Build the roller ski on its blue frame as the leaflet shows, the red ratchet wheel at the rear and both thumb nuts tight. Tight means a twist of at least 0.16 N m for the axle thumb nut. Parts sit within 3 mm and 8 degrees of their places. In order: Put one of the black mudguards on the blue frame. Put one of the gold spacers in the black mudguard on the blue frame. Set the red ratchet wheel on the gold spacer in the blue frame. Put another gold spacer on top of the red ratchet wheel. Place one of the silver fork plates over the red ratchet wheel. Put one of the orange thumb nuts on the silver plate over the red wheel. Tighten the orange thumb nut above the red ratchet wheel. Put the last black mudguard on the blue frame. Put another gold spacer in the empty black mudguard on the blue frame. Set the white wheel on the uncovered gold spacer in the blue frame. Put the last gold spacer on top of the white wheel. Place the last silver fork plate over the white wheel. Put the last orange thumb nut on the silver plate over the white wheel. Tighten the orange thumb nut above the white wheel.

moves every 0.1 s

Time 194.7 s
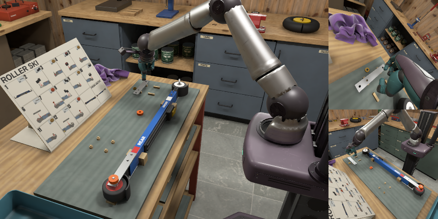C533 R474647544500600500487500599015t517526606i517568607m506543574r490540566l478540559e545552477

R481507503500525500500
R481508503500524500500e469534501
R483511503500523500500e471537503
R485514502500520500500
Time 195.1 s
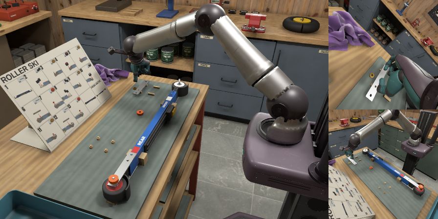C533 R467650546500600499518501598015t517526606i517568607m506543574r490540566l478540559e535562477

R489519501501515500500
R493522500501510500500
R498519500
R500513500500502500500
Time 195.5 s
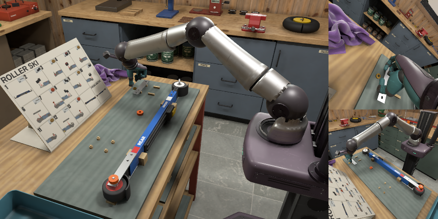C533 R464657546500600500532500595015t517526606i517568607m506543574r490540566l478540559e529572477

R501506500
hold
hold
hold
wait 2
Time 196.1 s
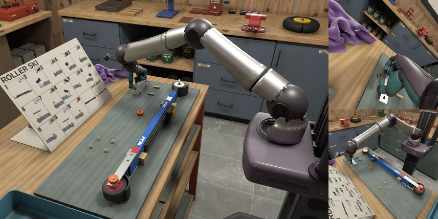C533 R464659546500600500533500595015t517526606i517568607m506543574r490540566l478540559e528573478

hold
hold
hold
R501499500
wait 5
R501502500
R502506500
R502512500
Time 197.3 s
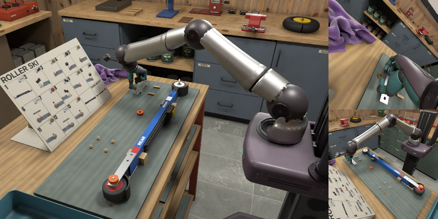C533 R464660546500600500533500595015t517526606i517568607m506543574r490540566l478540559e528573478

R502515500
R501514499
R501509499
R500505499
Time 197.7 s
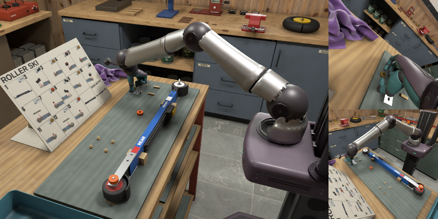C533 R464665546500600500533500595015t517526606i517568607m506543574r490540566l478540559e527575478

hold
hold
Ri500500501
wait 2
Rt500505500i500496501
hold
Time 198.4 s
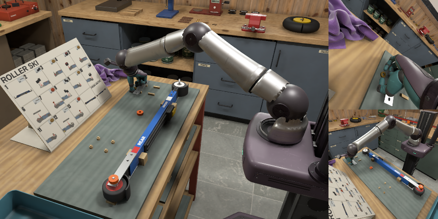C533 R464665546500600500533500595012t517528606i517566608m506543574r490540566l478540559e527576478

Ri500495500
Ri501495500
Ri501495500
Rt500497500i500496500
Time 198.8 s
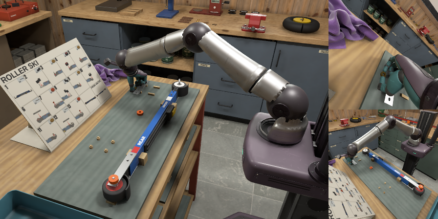C533 R464665546500600500533500595006t517531606i518561607m506543574r490540566l478540559e527576478

Rt501498500i499500500
Rt501501499i500499499m500500499r500500499
Rt501506498i501496498m500500497r500500497l501500498
Rt500507498i501495498
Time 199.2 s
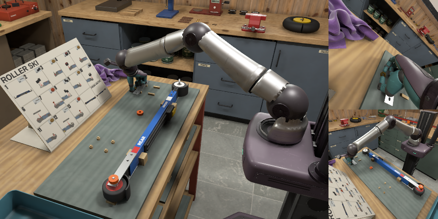C533 R464665546500600500533500595005t518531605i518560606m506543572r490540565l479540559e527576478

Rm500500497r500500497l501500497
Ri501494498m500500497r500500497
Rm500500497r500500497l501500498
Rt500505498m500500497r500500497l500500498
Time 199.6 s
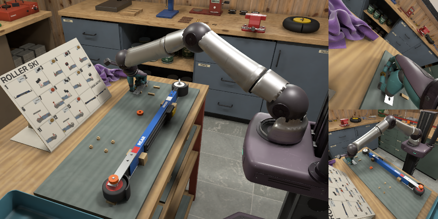C533 R464665546500600500533500595004t518532606i518560607m506543569r490540561l479540556e527576478

Rm500500497r500500497l500500498
hold
Rm500500497r500501497l500501498
hold
R502500500
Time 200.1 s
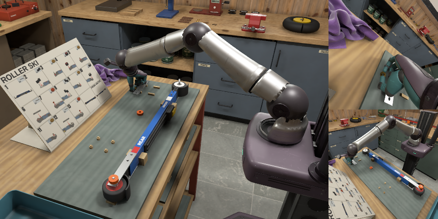C533 R464665546500600500533500595004t518533606i518560607m506543565r490541558l479541553e527576478

R502498500m500501498r499501499l500501498
R502495500
R503486500500499500500
R506476499500498500500m500501499r500501499
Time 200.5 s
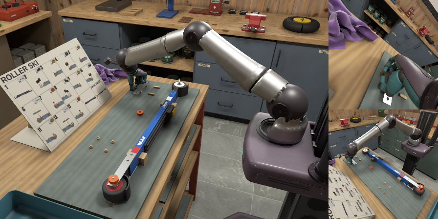C533 R464664546500600500532500595005t518533606i518560608m506544563r490541557l478541551e528575478

R514469498500494500500
R525467496500490500500e528457498
R538471494500484500500e538448497
R547475492500480500500e546445495
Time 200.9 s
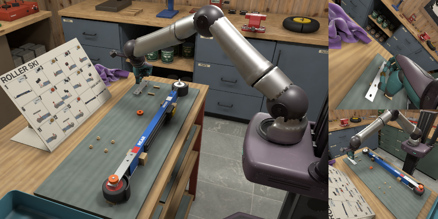C533 R471654545500600500523500597005t518533606i518560608m506545563r490542556l478541551e535562477

R554480491500478500500e549447492
R555482491500477500500e551452491
R556483491500477500500
R556483491500477500500
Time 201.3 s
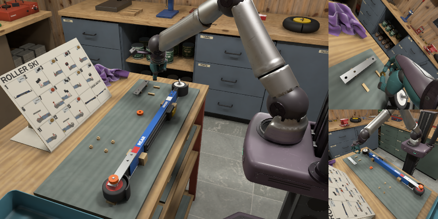C533 R490647543500600500494500600005t518533606i518560608m506545563r490542556l478541551e552545474

R556483491500477500500
R556483491499477500500
R553485491499478500500
R548489492500479500500
